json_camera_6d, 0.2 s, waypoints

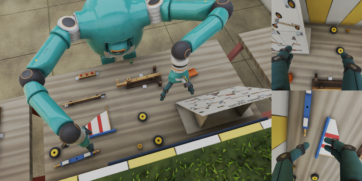R -231 242 777, 1 38 92, -54 -78 33, 40, tips 0 -29 145, 12 28 147, -12 28 147. L 198 18 762, 11 73 67, -97 24 -10, 126, tips 0 75 145, 12 -74 147, -12 -74 147. Base. Camera 1715, 0 -39 -92
{"right": {"position": [-0.231, 0.242, 0.777], "rotation": [-0.844, 0.496, -0.202, -0.536, -0.778, 0.328], "gripper": 0.040, "thumb": [0.000, -0.029, 0.145], "index": [0.012, 0.028, 0.147], "middle": [-0.012, 0.028, 0.147]}, "left": {"position": [0.198, 0.018, 0.762], "rotation": [0.237, 0.639, -0.732, -0.965, 0.241, -0.102], "gripper": 0.126, "thumb": [0.000, 0.075, 0.145], "index": [0.012, -0.074, 0.147], "middle": [-0.012, -0.074, 0.147]}, "base": [0.000, 0.000, 0.000]}

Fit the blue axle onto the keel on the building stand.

{"right": {"position": [-0.256, 0.292, 0.783], "rotation": [-0.909, 0.386, -0.158, -0.417, -0.834, 0.362], "gripper": 0.040, "thumb": [0.000, -0.029, 0.145], "index": [0.012, 0.028, 0.147], "middle": [-0.012, 0.028, 0.146]}, "left": {"position": [0.198, 0.017, 0.762], "rotation": [0.237, 0.639, -0.732, -0.965, 0.241, -0.101], "gripper": 0.126, "thumb": [0.000, 0.075, 0.145], "index": [0.012, -0.074, 0.147], "middle": [-0.012, -0.074, 0.147]}, "base": [0.000, 0.000, 0.000]}
